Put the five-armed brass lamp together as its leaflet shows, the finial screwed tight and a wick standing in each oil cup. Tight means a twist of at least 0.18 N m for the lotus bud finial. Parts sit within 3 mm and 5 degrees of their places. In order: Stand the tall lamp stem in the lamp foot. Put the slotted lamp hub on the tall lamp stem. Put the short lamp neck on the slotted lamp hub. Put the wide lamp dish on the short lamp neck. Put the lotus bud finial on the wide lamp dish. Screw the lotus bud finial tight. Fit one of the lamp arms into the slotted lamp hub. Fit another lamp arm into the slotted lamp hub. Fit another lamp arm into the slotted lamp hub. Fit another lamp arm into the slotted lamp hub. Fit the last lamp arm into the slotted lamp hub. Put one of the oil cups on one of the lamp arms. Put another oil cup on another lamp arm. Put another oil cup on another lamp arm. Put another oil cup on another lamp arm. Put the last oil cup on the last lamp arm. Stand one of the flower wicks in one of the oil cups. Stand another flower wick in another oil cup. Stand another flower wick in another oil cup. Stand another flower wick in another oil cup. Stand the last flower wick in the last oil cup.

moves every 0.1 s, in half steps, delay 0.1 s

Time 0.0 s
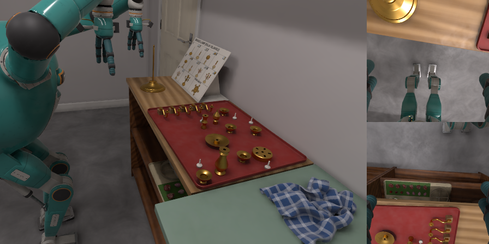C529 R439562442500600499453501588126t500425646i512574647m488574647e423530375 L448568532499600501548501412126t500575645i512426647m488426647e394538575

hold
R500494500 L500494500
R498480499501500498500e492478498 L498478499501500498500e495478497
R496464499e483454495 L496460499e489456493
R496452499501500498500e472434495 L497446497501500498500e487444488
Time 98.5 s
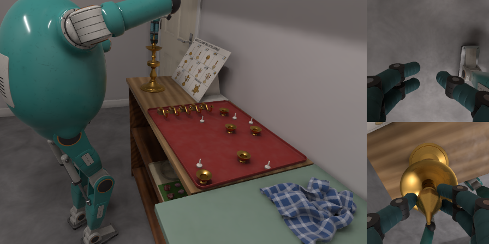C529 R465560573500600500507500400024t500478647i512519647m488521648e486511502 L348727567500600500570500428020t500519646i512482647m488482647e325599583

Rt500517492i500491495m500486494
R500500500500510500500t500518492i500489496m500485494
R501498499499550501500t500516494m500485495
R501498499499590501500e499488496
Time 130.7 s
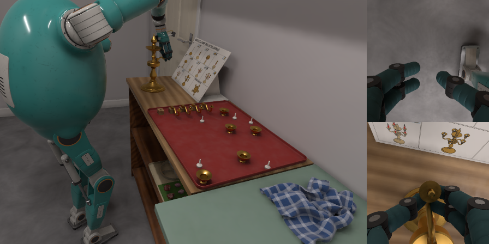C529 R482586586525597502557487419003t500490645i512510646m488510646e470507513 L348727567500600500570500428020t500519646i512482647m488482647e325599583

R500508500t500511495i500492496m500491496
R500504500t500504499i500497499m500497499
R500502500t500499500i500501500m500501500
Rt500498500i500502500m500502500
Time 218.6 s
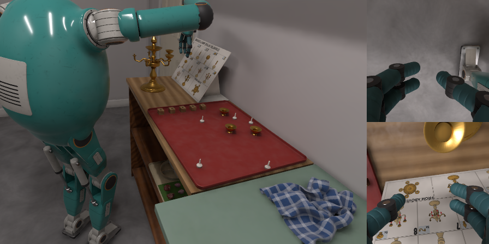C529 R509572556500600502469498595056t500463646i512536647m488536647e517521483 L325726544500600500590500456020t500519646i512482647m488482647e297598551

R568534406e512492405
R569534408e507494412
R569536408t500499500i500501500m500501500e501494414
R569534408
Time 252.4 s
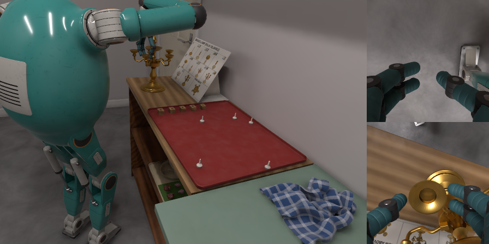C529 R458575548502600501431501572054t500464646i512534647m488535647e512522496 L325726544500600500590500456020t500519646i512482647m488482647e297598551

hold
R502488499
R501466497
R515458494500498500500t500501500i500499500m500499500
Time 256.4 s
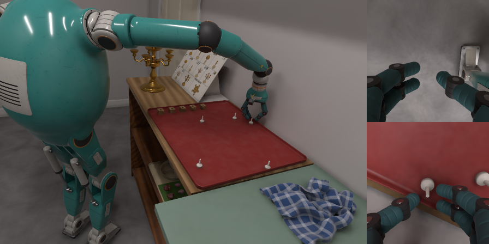C529 R586620481508599514415500552021t500481646i512518646m488518647e520532442 L325726544500600500590500456020t500519646i512482647m488482647e297598551

Rt500505500i500496501m500494500
hold
Rt500506500i500495500m500494500
Rt500506500i500494500m500494500
Rt500505500i500494500m500494500
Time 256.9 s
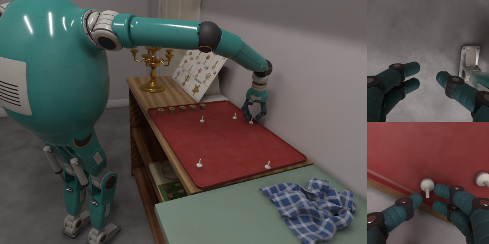C529 R586620481508599514415500552011t500486646i512515647m488513647e520532442 L325726544500600500590500456020t500519646i512482647m488482647e297598551

Rt500506500i500494500m500494500
Rt500505500i500494500m500495500
Rt500502499i500498499m500498499
R500492500t500504498i500496498m500496498
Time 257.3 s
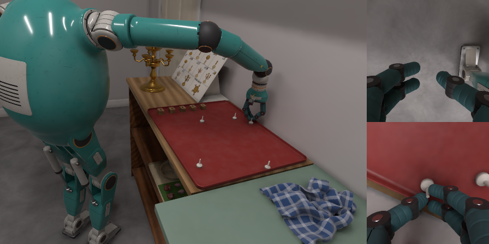C529 R586620481508599514415500552000t500492646i512508647m488506647e520532442 L325726544500600500590500456020t500519646i512482647m488482647e297598551

R500480500t500507496i500493497m500494497
R500470500t500508496i500493497m500494497
R501468502t500507497i500493497
R501476502
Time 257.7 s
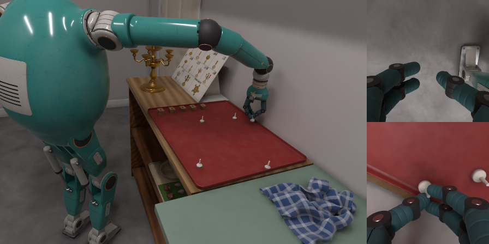C529 R586616481508599514415500552000t500494644i512507647m488503645e519530441 L325726544500600500590500456020t500519646i512482647m488482647e297598551

R500490500
hold
hold
R497480503
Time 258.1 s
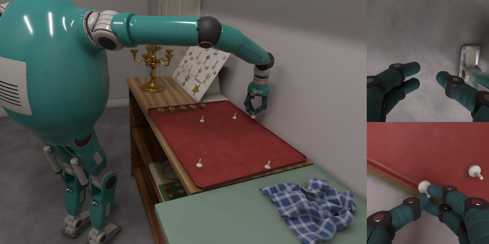C529 R586613481508599514415500552000t500494645i512507646m488502645e519529441 L325726544500600500590500456020t500519646i512482647m488482647e297598551

R490460511
R467452534
R445456559499500503500
R432460574500500504500
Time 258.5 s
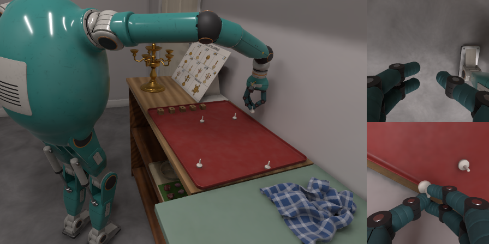C529 R583606485508599514415500552000t500494645i512507646m488502645e518524439 L325726544500600500590500456020t500519646i512482647m488482647e297598551

R425462582500500504500
R424462584
R422462585500500504500
R422464585e504492524
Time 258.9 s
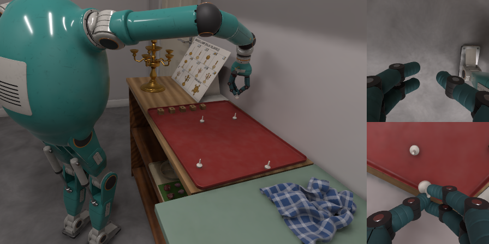C529 R567597502507599513415499552000t500494645i512507646m488502645e517520438 L325726544500600500590500456020t500519646i512482647m488482647e297598551

R422464585500500504500
R424462584
R424466584500500504500
R424464584500500504500
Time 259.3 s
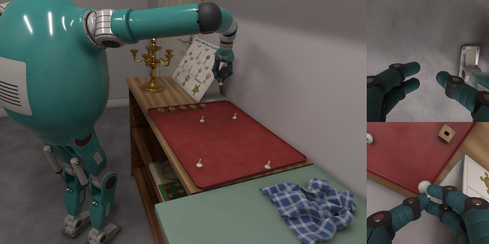C529 R550589521505599513415497552000t500494645i512507646m488502645e518519445 L325726544500600500590500456020t500519646i512482647m488482647e298598551

R424462584
R422462585500500504500
R422464585
R424464584500500504500e497498578
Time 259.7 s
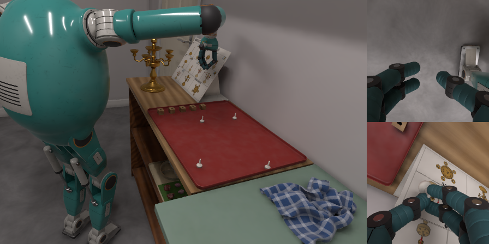C529 R532580540503599513415496552000t500494645i512507646m488502645e520521458 L325726544500600500590500456020t500519646i512482647m488482647e298598551

R424462584e491492583
R424462584499500503500
R422462585502500504500
R424466584
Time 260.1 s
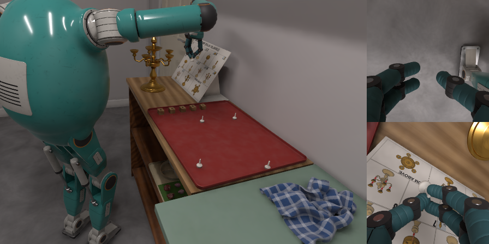C529 R515572559501599512415494553000t500494645i512507646m488502645e518520477 L325726544500600500590500456020t500519646i512482647m488482647e297598551

R424462584499500503500
R423462582499500503500
R425466582e451482587
R435474570501500502500e452482574
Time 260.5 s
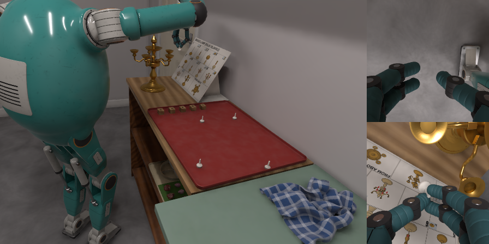C529 R498564577499599512415493553000t500494645i512507646m488502645e510519497 L325726544500600500590500456020t500519646i512482647m488482647e297598551

R448488556
R469510533501500502500
R487528515t500505498i500492497
R497522503
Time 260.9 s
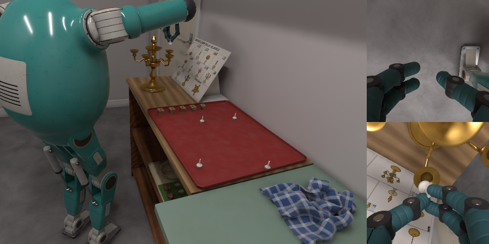C529 R486561590498599512415492553000t500494645i512507646m488502645e502517510 L325726544500600500590500456020t500519646i512482647m488482647e297598551

hold
R500502500
hold
hold
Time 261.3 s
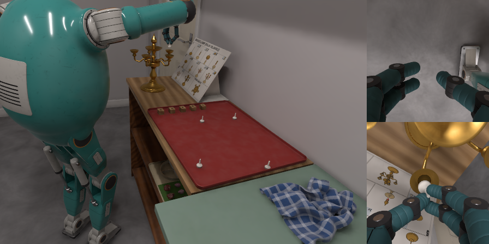C529 R486564590498599512415492553000t500494645i512507647m488502645e502519510 L325726544500600500590500456020t500519646i512482647m488482647e297598551

hold
hold
R503500501
hold
hold
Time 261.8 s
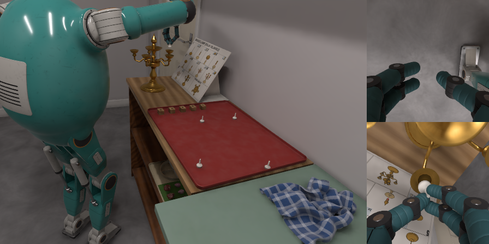C529 R486564590498599512415492553000t500494645i512507647m488502645e502519510 L325726544500600500590500456020t500519646i512482647m488482647e297598551

hold
R498512501
R496524502
R498526501
R500520500
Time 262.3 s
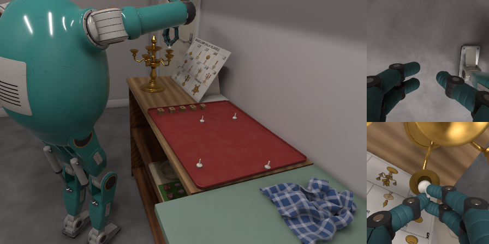C529 R486567590498599512415492553000t500494645i512507647m488502645e502520510 L325726544500600500590500456020t500519646i512482647m488482647e297598551

R500516500
R500514500
hold
hold
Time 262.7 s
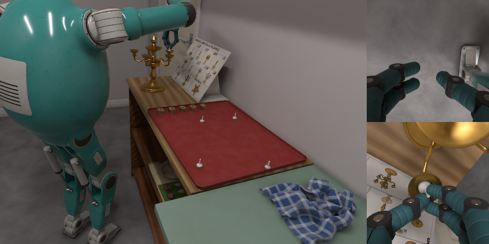C529 R486571590498599512415492553000t500494645i512507647m488502645e502522510 L325726544500600500590500456020t500519646i512482647m488482647e297598551

hold
Rt500503499i500496498m500498499
Rt500501500i500499500m500499500
Rt500499500i500502500m500502500
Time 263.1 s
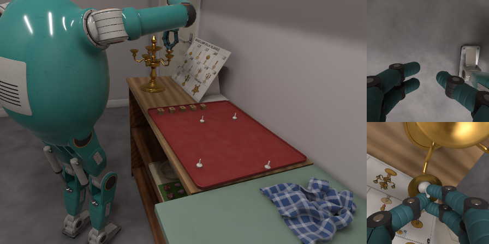C529 R486571590498599512415492553000t500494645i512507647m488502645e502522510 L325726544500600500590500456020t500519646i512482647m488482647e297598551

Rt500497500i500503500m500503500
Rt500496500i500504500m500504500
Rt500492500i500507500m500509501
Rt500493500i500505500m500509501
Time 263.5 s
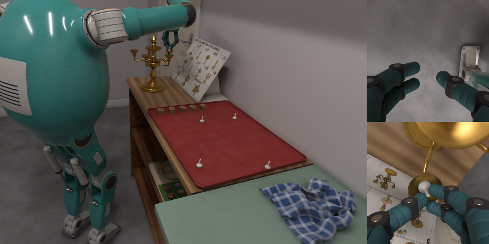C529 R486571590498599512415492553000t500491645i512510647m488505645e502522510 L325726544500600500590500456020t500519646i512482647m488482647e297598551

hold
hold
Rm500502500
R499490498
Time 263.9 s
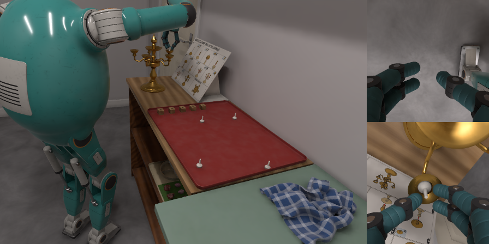C529 R486571590498599512415492553013t500484645i512515647m488514646e502522510 L325726544500600500590500456020t500519646i512482647m488482647e297598551

R500468496
R504458481
R511464456
R520476426498500501500t500499500i500501500m500501500e540482436
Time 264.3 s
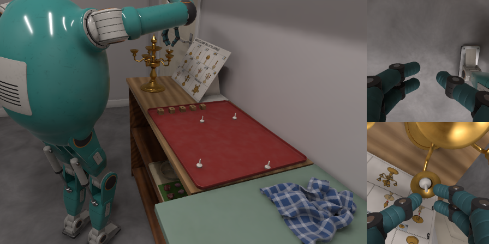C529 R486565589498599512415492553014t500484645i512515647m488515646e503520509 L325726544500600500590500456020t500519646i512482647m488482647e297598551

R526490401496500500500e548486415
R529506389e548494402
R532516385496500500500
R536526388496500500500i500501500
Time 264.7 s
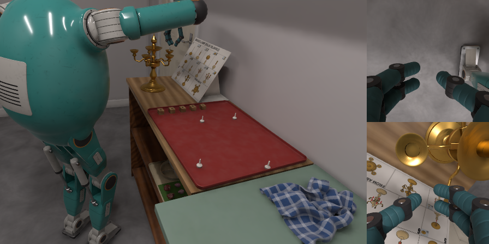C529 R492563568498599511415493553015t500483645i512515647m488515646e513517491 L325726544500600500590500456020t500519646i512482647m488482647e297598551

R538538393496498500500
R541548399496498500500
R542554403496500500500
R543558404496500500500t500499500m500501500
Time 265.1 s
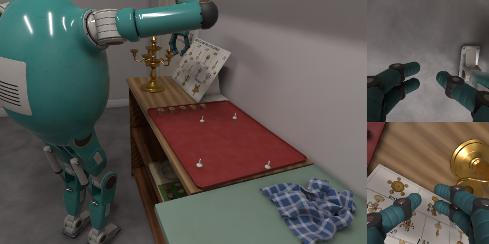C529 R500571544499600508415494552016t500483645i512516647m488516646e519518467 L325726544500600500590500456020t500519646i512482647m488482647e297598551

R543560404496500500500
R545560404496500500500
R545558404495500498500
R544558406t500499500i500501500m500501500
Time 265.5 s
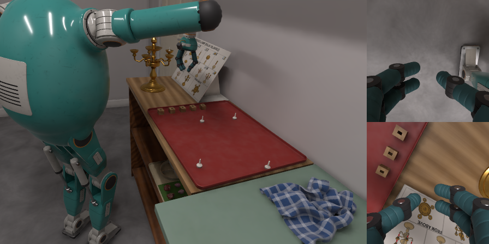C529 R510584523498600505415496553017t500482645i512516647m488516646e518517445 L325726544500600500590500456020t500519646i512482647m488482647e297598551

R544560406497500499500
R543558404497500499500
R543558404495500498500
R542558407
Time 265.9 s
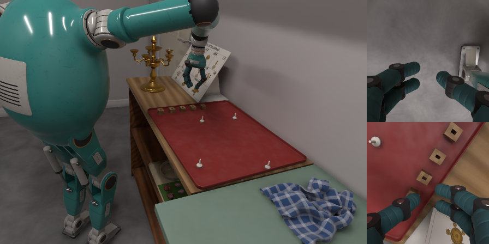C529 R519597502499600503415497553019t500482645i512517647m488517646e512511430 L325726544500600500590500456020t500519646i512482647m488482647e297598551

R543556409497500499500
R536546423497500499500t500499500i500501499m500501500
R524532446
R515520469497500499500i500501500
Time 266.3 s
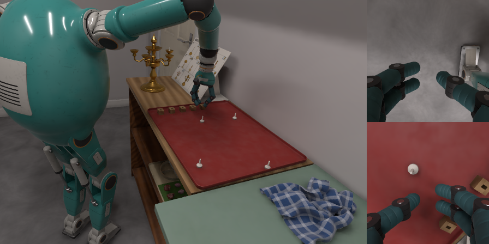C529 R528609482499600501415499552019t500481645i512517647m488517646e508507424 L325726544500600500590500456020t500519646i512482647m488482647e297598551

R508508488
hold
hold
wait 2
R498498501
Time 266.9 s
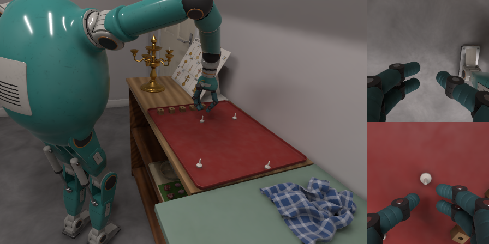C529 R530612478500600500415500553021t500481645i512518647m488518647e507507423 L325726544500600500590500456020t500519646i512482647m488482647e297598551

hold
R498498501
hold
R500500500
hold
R501510497
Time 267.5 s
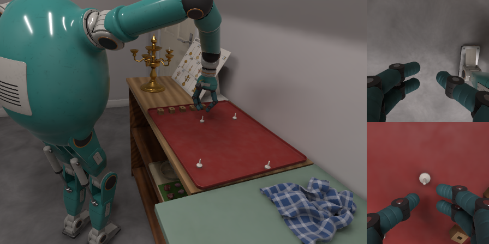C529 R530611478500600500415500552021t500481645i512518647m488518647e507507423 L325726544500600500590500456020t500519646i512482647m488482647e297598551

R504528494
R506538493
R503540497
R502532499
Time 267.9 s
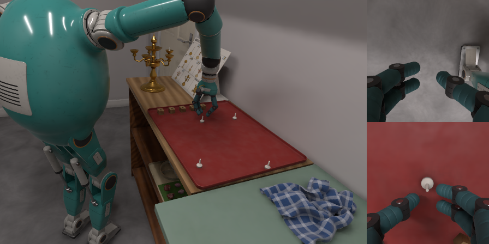C529 R530617477500600500415500552021t500481645i512518647m488518647e509509425 L325726544500600500590500456020t500519646i512482647m488482647e297598551

hold
hold
hold
Rt500504500i500495500m500495500
hold
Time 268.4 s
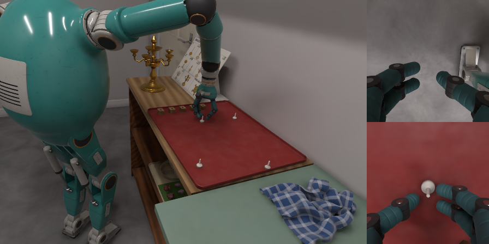C529 R530620477500600500415500552021t500481645i512518647m488518647e510511426 L325726544500600500590500456020t500519646i512482647m488482647e297598551

Rt500504500i500495500m500495500
Rt500504500i500495500m500495500
Rt500504500i500495500m500495500
Rt500504500i500495500m500495500
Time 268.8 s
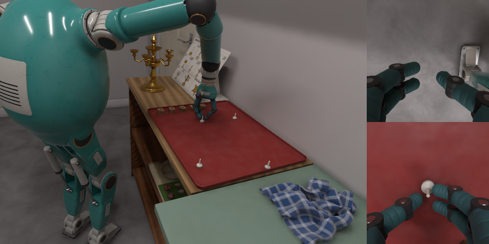C529 R530620477500600500415500552010t500485645i512513647m488512647e510511426 L325726544500600500590500456020t500519646i512482647m488482647e297598551

Rt500504500i500495500m500495500
Rt500504500i500495500m500495500
Rt500504500i500496500m500496500
Rt500505500
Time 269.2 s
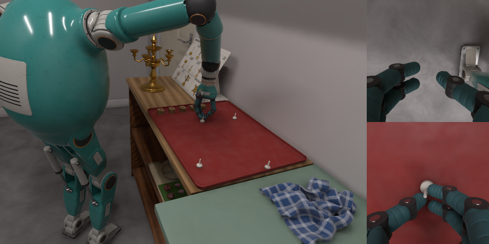C529 R530620477500600500415500552000t500490645i512507647m488507647e510511426 L325726544500600500590500456020t500519646i512482647m488482647e297598551

R500494500t500502499i500497498m500498499
R500480500t500504497i500494497m500497498
R498470501t500505496i500493496m500496497
R498468501t500507497i500492497m500495498
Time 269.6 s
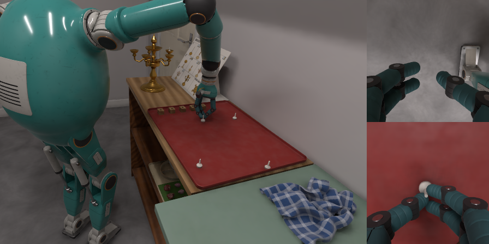C529 R530618477500600500415500553000t500492645i512506647m488504646e509510425 L325726544500600500590500456020t500519646i512482647m488482647e297598551

R500476500t500506498
Rt500506498
hold
R500500500t500507497
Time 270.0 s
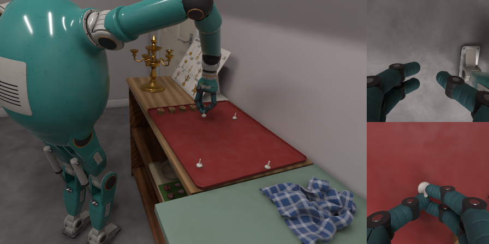C529 R530613477500600500415500552000t500493645i512505647m488502645e508507424 L325726544500600500590500456020t500519646i512482647m488482647e297598551

hold
R497494508
R491484524500502500500
R482472549501506502500
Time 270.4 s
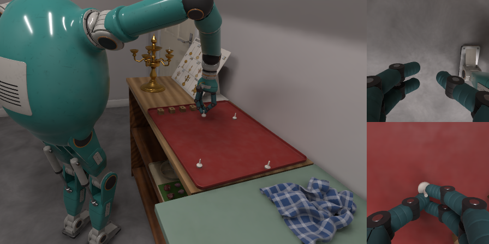C529 R530613478500600500415500553000t500493645i512505647m488502645e508507424 L325726544500600500590500456020t500519646i512482647m488482647e297598551

R473458573499510503500
R467448589499514503500
R466444596499514503500
R466442596500514504500
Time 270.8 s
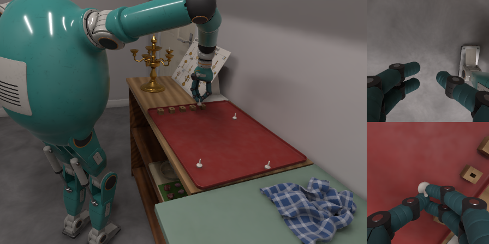C529 R525604492499600500419499559000t500493645i512505647m488502645e511510428 L325726544500600500590500456020t500519646i512482647m488482647e297598551

R466442596500514504500e528520562
R464442597500514504500e524520570
R464438601502514504500e523520577
R464442597500514504500
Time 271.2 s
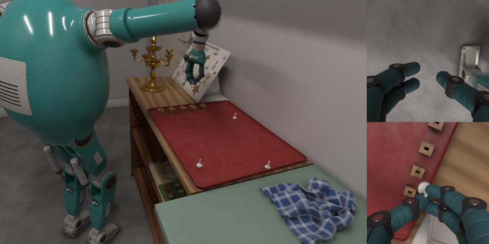C529 R517591514497600500426498567000t500494645i512505647m488502645e517516441 L325726544500600500590500456020t500519646i512482647m488482647e297598551

R464440597499514503500
R464442597501514502500
R466444596502514504500
R464442597500514504500
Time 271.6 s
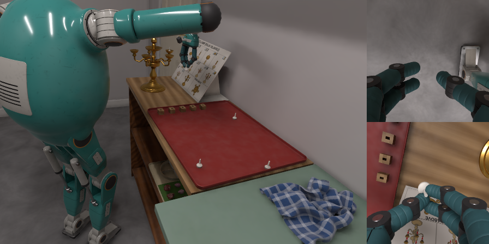C529 R509578535495600500433497575000t500494644i512505647m488502645e520519461 L325726544500600500590500456020t500519646i512482647m488482647e297598551

R462444598500514504500e481490600
R460448597501514502500
R450452594501514502500
R440464592502514504500
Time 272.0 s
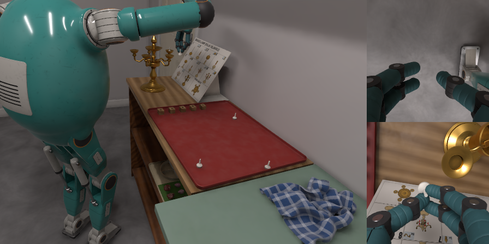C529 R501565557492600501442495581000t500494644i512505647m488502645e516518483 L325726545500600500590500456020t500519646i512482647m488482647e297598551

R430470590502514504500
R421480583501514502500
R414492577501514502500e446490576
R409496575502516504500e442490572
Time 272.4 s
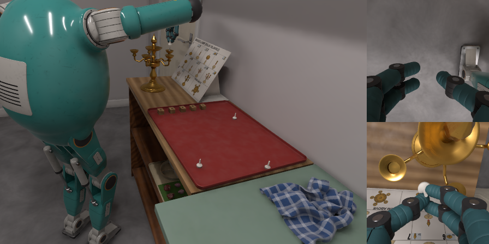C529 R485558577490600501452494587000t500494644i512505647m488502645e506516504 L325726544500600500590500456020t500519646i512482647m488482647e297598551

R407498572502514504500
R413504565503512501500
R425510557503512501500
R448520541501510502500
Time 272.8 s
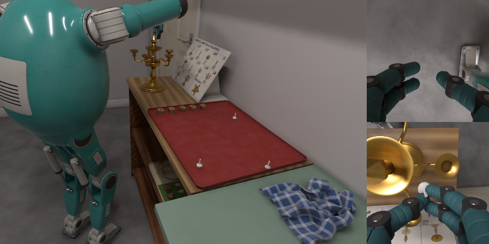C529 R465558593489599503461493592000t500494644i512505647m488502645e492515520 L325726544500600500590500456020t500519646i512482647m488482647e297598551

R474532520501506502500
R492530508
R498516501
hold
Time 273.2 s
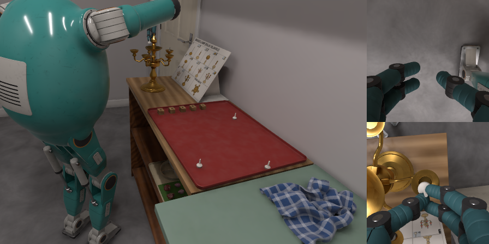C529 R458564598488599504466492594000t500494644i512505647m488502645e486518525 L325726544500600500590500456020t500519646i512482647m488482647e297598551

hold
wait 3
R502500499
hold
hold
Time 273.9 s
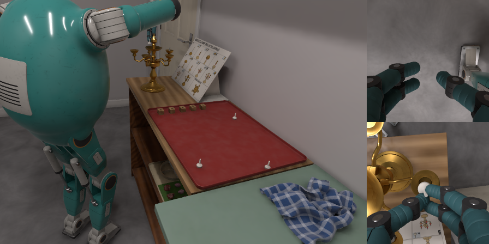C529 R458564598488599505466492594000t500494644i512505647m488502645e486519525 L325726544500600500590500456020t500519646i512482647m488482647e297598551

hold
R499514503
R498526505
R499528503
R500522500
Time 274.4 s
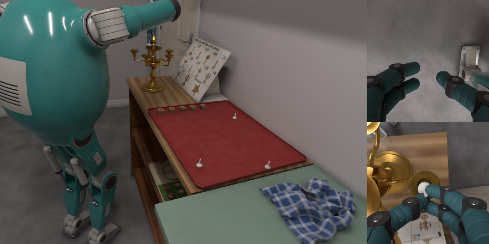C529 R458567599488599504466492594000t500494644i512505647m488502645e486520525 L325726544500600500590500456020t500519646i512482647m488482647e297598551

R500518500
R500516500e502500499
hold
hold
